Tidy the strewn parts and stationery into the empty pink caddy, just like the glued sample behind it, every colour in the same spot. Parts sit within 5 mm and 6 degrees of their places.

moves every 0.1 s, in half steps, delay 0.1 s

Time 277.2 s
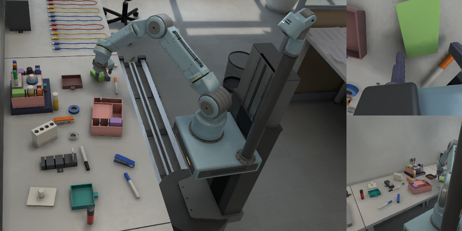C542 R453822652486598515572500570071e519718627

R500518504
R502504503
hold
hold
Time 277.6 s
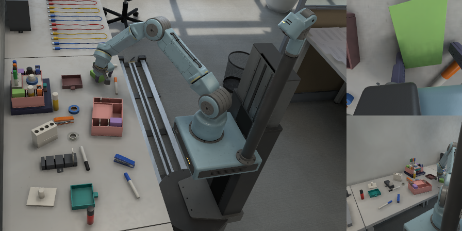C542 R453827653486598515572500570071e517721628

R500500500
R500500500500500500460
R500500500500500500460
R500500500500500500460
R500500500500500500460
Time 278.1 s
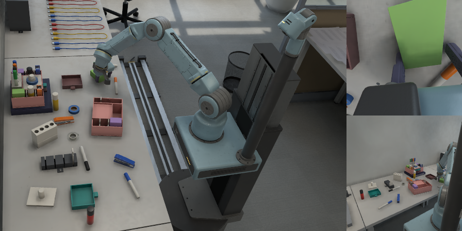C542 R453827653486598515572500570054e517721628

R500500500500500500460
R500500500500500500490
R500500500500500500490
R500500500500500500490
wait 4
R500486500
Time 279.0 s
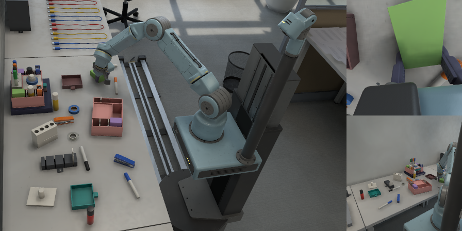C542 R453827653486598515572500570050e517721628

R501472497497500499500
R505460485482506497500
R511452469464514494500
R521446451451518490500e545496545
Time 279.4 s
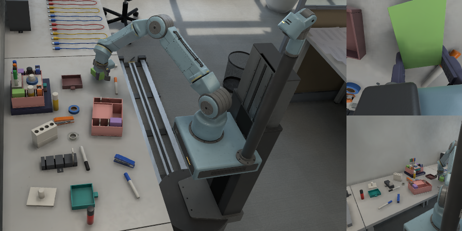C542 R454819650489599502575507565050e522718632

R525444435445518487500
R528446428441518485500
R531446424442520482500
R534448422442520479500
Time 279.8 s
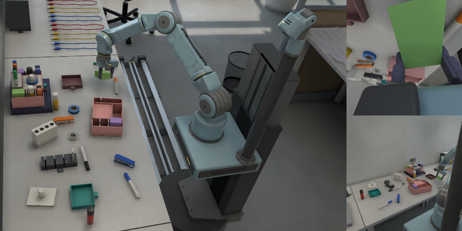C542 R460807636497593464586521547050e530718639

R533452421441518478500
R533454421442516475500
R533456421444514474500e517520527
R533458421443512472500
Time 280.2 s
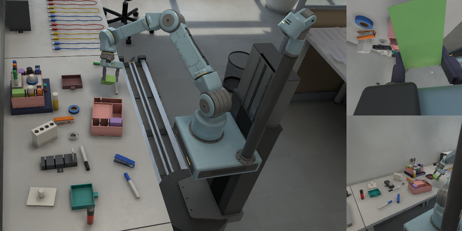C542 R467797619505570429594521526050e534720643

R534460422443512469500
R532468423445508468500
R530478432448506469500
R521494451456504475500
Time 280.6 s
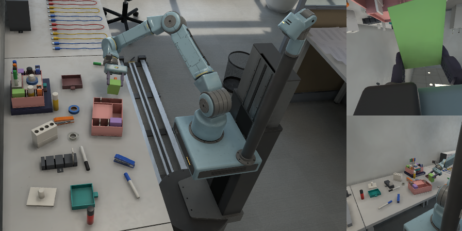C542 R474790602511535407599506514050e536726648

R513506475471502483500
R505508490e500530514
R501504497496500498500e503514508
hold
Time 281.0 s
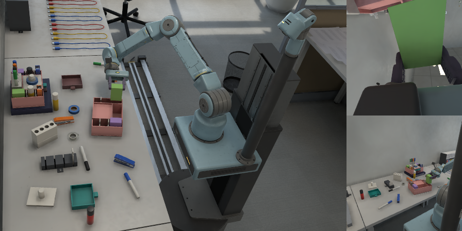C542 R476791599512521403599500512050e535732651

R500500500
hold
hold
R500508500
R500520500501500497500
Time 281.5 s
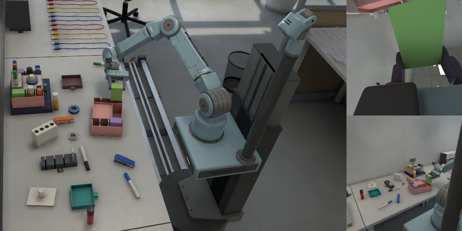C542 R476791599512521403599500512050e535732651

R500532500
R500542500
R500546500
R500546500
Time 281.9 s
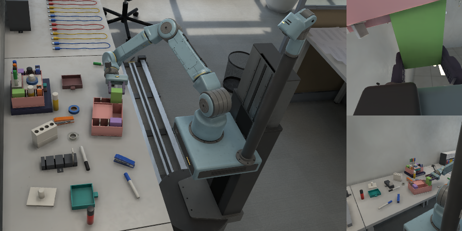C542 R476800599512521403599499512050e533738652

R502546499
R500544500
R500532500
R500518500
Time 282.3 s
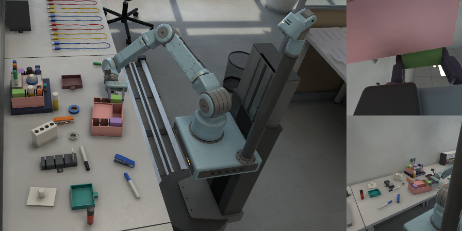C542 R476809599512521403599499512050e531744652

R500508500
hold
hold
R500502500501502502510
R500502500501502502506
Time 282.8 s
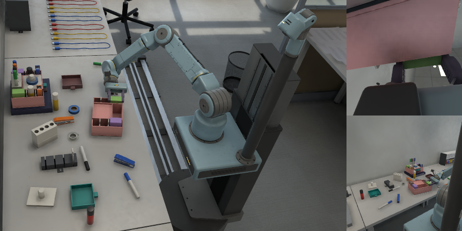C542 R476810599512521403599499512050e531745653

R500500500500500500500
hold
hold
hold
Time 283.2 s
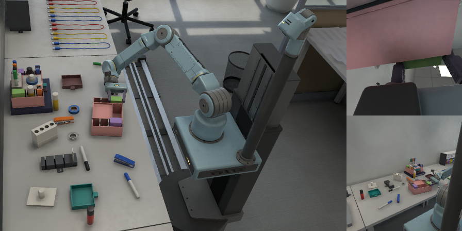C542 R476810599512521403599500512056e531745653

R498476504500500500505
R492454503502502499500
R476450489515506493500e497440476
R456458471529510486500e477424451
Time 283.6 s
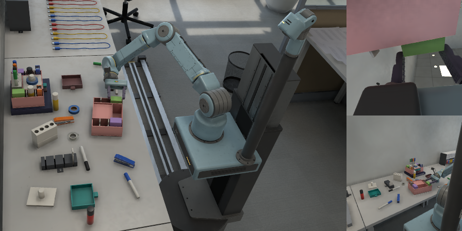C542 R473803598510525404600497509056e531737650

R434466451539512483500e459418427
R419474438543516482500e448424410
R413482432543520485500
R414484434541522486500
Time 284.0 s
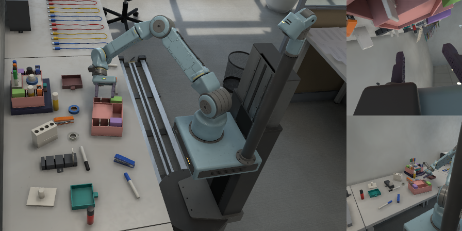C542 R457797586504553415598483495061e520721631

R414488434539524487500
R412490430540526489500
R413494432539528490500
R410496431540530492500
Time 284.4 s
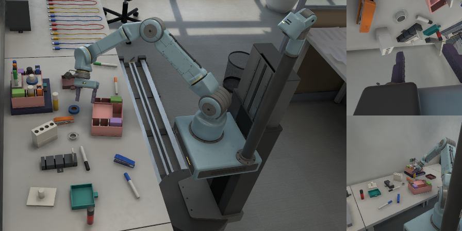C542 R438795572496575434593480471061e510714607

R410500431539532495500
R413502432538534497500e462516382
R413510432537534498500
R419518438535534499500
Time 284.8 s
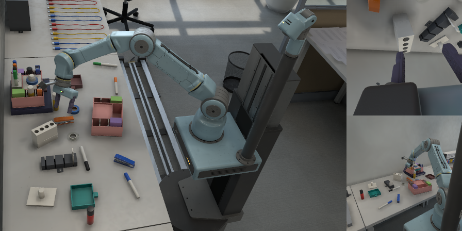C542 R418795557486591461582488444061e501717581

R442522452530528503500
R468522471521520503500
R486514492511510503500
hold
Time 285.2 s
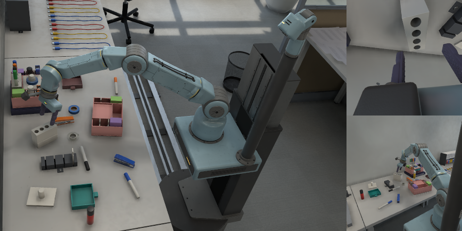C542 R410798550480595478573499431061e498723567

hold
R501502502
R500506500
R500524493
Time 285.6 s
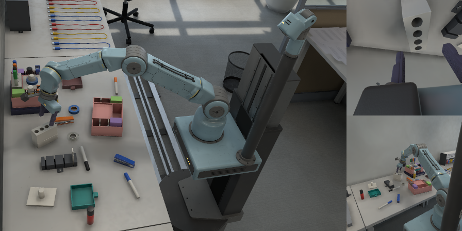C542 R410799550480596479573500431061e497724566

R499546487
R498556485
R497550488
R498530489
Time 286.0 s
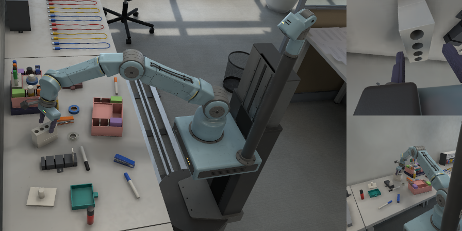C542 R409808548480596479573500431061e495728565

R500516493
hold
R500502500
hold
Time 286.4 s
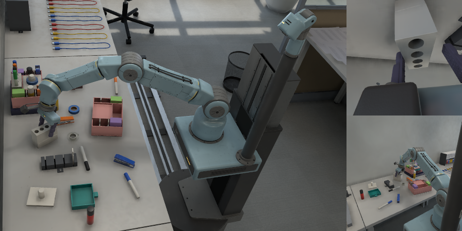C542 R409812546480596479573500431061e494731564

hold
R500500500500500500460
R500500500500500500460
R500500500500500500460
R500500500500500500460
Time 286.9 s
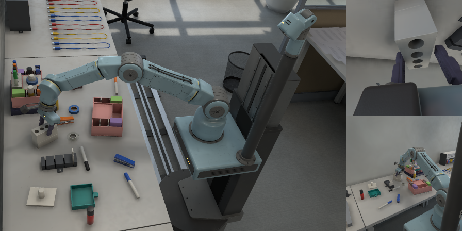C542 R409812546480596479573500431043e494731564

R500500500500500500490
R500500500500500500490
R500500500500500500490
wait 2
R500486500
R504470502500498500500
R525448513500488500500
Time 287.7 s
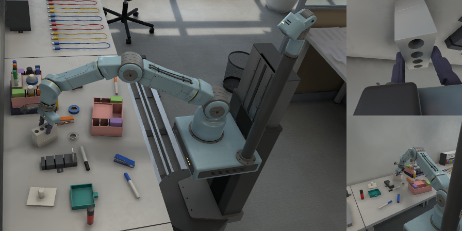C542 R409811546480596479573500431041e495730564

R550438528502476499500
R576432542503468498500
R597438553503466498500e561398556
R610446559502464499500
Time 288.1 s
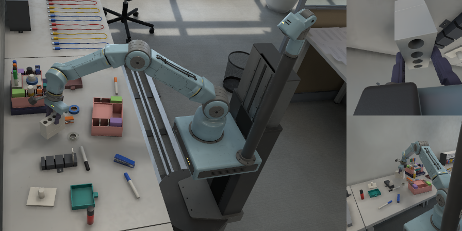C542 R422797553484596477584501446041e505710572

R614456561501462497500
R616464562501462497500
R615472563501464497500
R618480565499464498500
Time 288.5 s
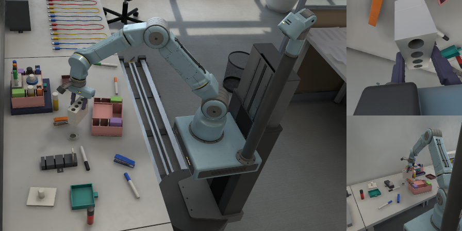C542 R446788566492596474596501471041e521692584

R617488564499464498500e572452554
R616502562499462498500
R610514559497464499500
R578526541496470498500
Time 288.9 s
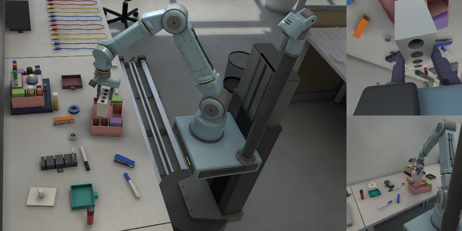C542 R472786579500596471600500499041e536684595

R545530524496478498500
R520522509
R508506505500498500500
hold
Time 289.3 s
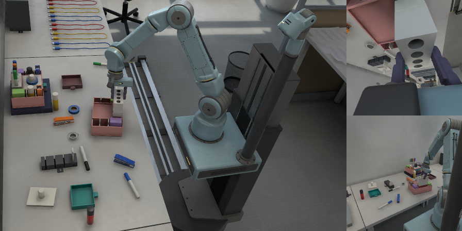C542 R481791584504595469599500512041e536684598

hold
R498510501
R498518501
R500520500
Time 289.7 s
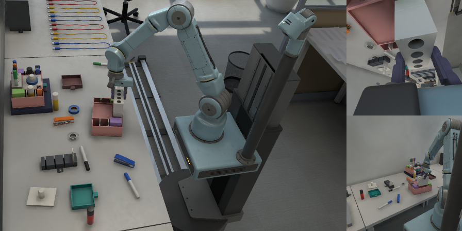C542 R481792584504595470599500512041e536685598

R500520500502500499500
R500536500
R500552500
R500558500
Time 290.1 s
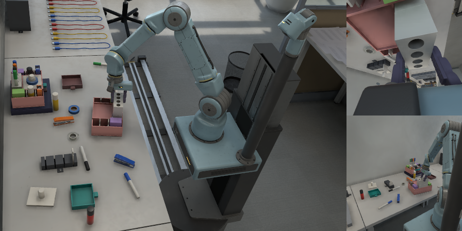C542 R480799584504595470599499512041e531689600

R500556500
R500540500
R500522500
R500508500
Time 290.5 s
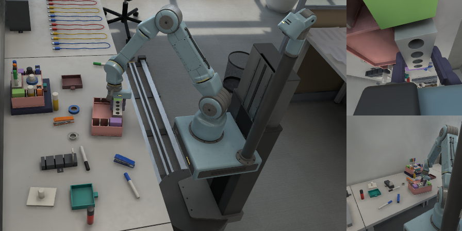C542 R480809584504595470599499512041e525694602

hold
hold
R500504500500500500510
R500504500500500500505
hold
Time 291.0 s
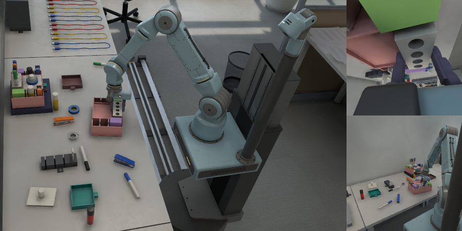C542 R480810584504595470599499511046e525694602

hold
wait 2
R498482501
R495460496e523480495
R494452468
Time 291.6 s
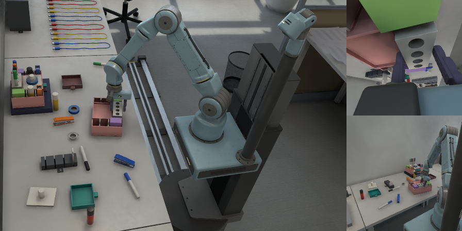C542 R480807584504595470599499511046e527692601

R492458434500502500500
R491466402503502501500
R491474388
R490480381
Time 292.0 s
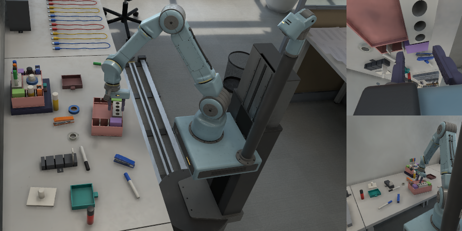C542 R478799568504596471599499510046e529687589

R490482379500502500500
R492484378
R492488378501502502500e490504435
R492490378
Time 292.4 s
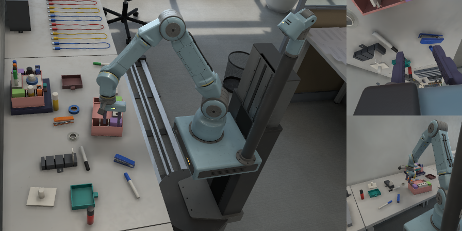C542 R476795542503596472600499509046e527687574

R492490378500502500500
R492492378
R490494379500502500500
R493494382
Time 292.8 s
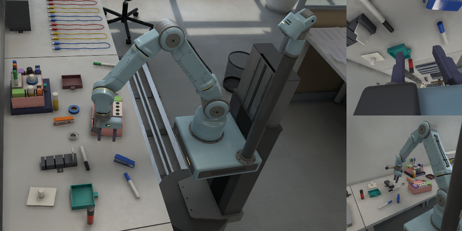C542 R474793515503596473600499508046e525690558

R493496379501500502500
R493498379501502502500
R493498379e489536426
R493500379500502500500e489542426
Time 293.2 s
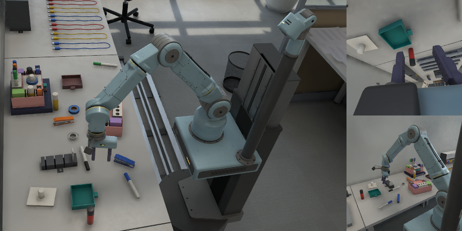C542 R472792488502596474600500506046e523696541

R493504379e492548423
R495510378501500502500e494556419
R496514387501502502500
R498518414
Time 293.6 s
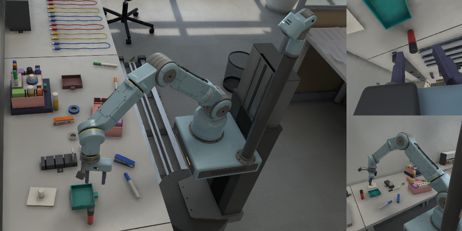C542 R471794462502597475600500505046e522708523

R500520448
R499512479500500500500
R499504494
hold
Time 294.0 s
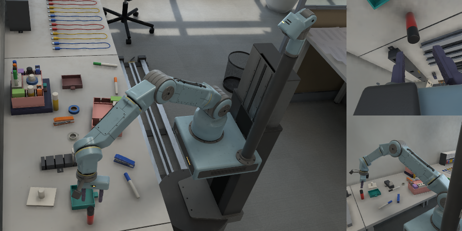C542 R470797452501597475600500504046e522714518

hold
R505524497
R509546492
R510556489
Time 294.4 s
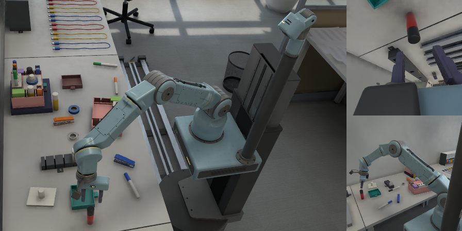C542 R471800451501597475600500505046e521716517

R508548490
R505532492
R502516496
hold
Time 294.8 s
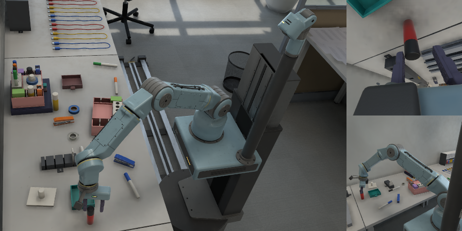C542 R472809449501597475600500505046e520719514

hold
hold
R500500500500500500460
R500500500500500500460
R500500500500500500460
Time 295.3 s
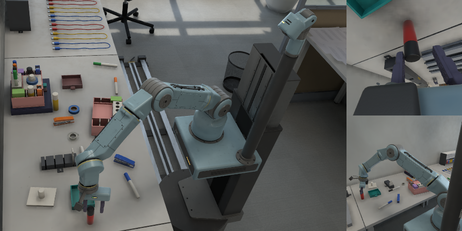C542 R473809449501597475600500505046e520719514

R500500500500500500461
hold
hold
hold
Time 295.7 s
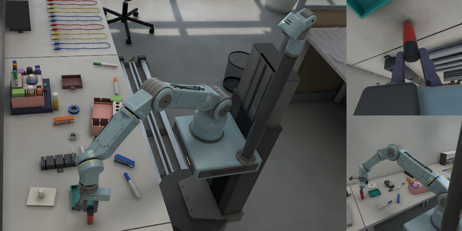C542 R473809449501597475600500505024e520719514

hold
R500488500
R500474507
R499458536500492500500
R497450568501486502500
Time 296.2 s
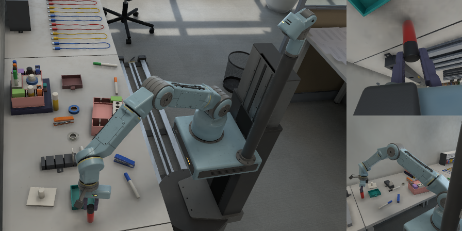C542 R473804452502597475600500507024e521715517

R498452598501484502500e497436578
R499460619502482499500
R496466630502482499500
R497468631502480499500
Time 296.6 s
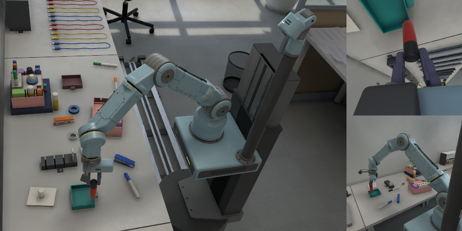C542 R472795477504597476598501520024e521701536

R498472629502482499500
R495474632502482499500
R498476633500482500500
R498478633499482498500e510472588
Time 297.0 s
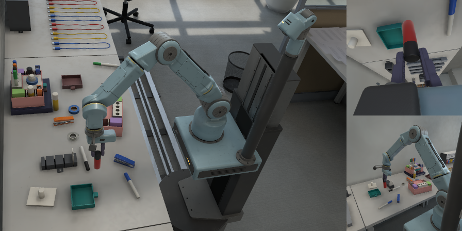C542 R472789505507597477594501534024e523692554

R497480631501482497500e510478584
R495482632502480499500e511482578
R497486631500482500500
R495490632500482500500
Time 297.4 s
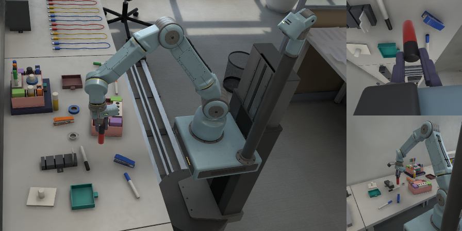C542 R471785530511597478589500545024e525688568

R495494632500482500500
R496500625499482498500
R498510595499484498500
R499518555500488500500
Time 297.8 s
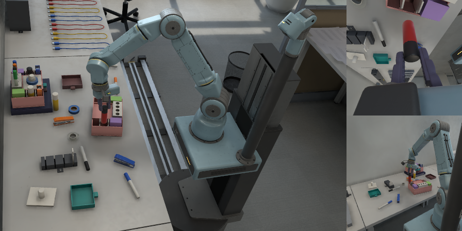C542 R471785560515597479582500558024e528687585

R499514524
hold
hold
hold
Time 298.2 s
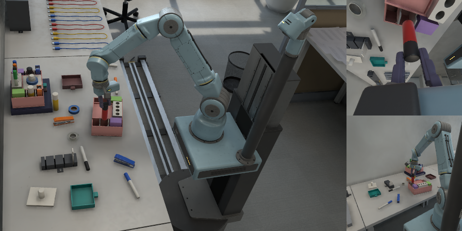C542 R471787563515597479580500560024e527688586

hold
R500508500
R500518500
R500534500
R500546500
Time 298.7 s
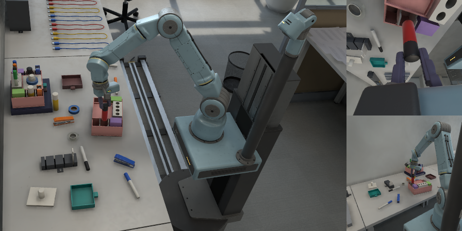C542 R471790563515597479580500560024e525690586

R500554500e473526510
R499552498e473526510
R500550500
R500550500
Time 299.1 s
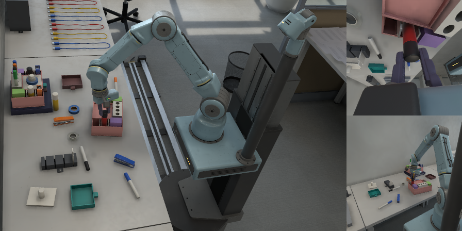C542 R471801563515597479580500560024e519695588

R500536500
R500520500
R500508500
hold
